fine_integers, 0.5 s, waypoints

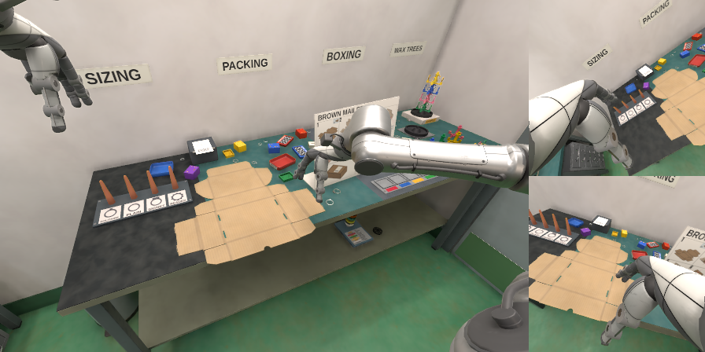R 560 -342 1024, -8 33 -94, 98 -13 -13, 104, tips 9 -10 133, 26 112 135, 7 113 135, -11 43 71. L 621 115 1290, -3 -3 -100, -100 2 3, 104, tips 9 10 133, 26 -112 135, 7 -113 135, -11 -44 72. Base. Head -23 37. Camera 134 -35 1445, 74 -31 -60, -39 -92 0
56016,-34205,102448,-21390,-18407,-2192,10370,874,-1012,13301,2588,11223,13493,650,11274,13532,-1070,4320,7132,62112,11478,128992,21700,-22094,71,10370,874,1010,13302,2582,-11242,13486,650,-11258,13531,-1083,-4354,7155,0,0,0,-3956,6447

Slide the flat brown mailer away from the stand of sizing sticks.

63001,-37077,95931,-21420,-18403,-2202,10370,876,-993,13308,2590,11223,13492,655,11266,13535,-1087,4326,7113,66701,5116,110214,19451,-21422,654,10370,876,997,13307,2588,-11246,13485,650,-11257,13531,-1092,-4381,7187,6,2,0,-3956,6447
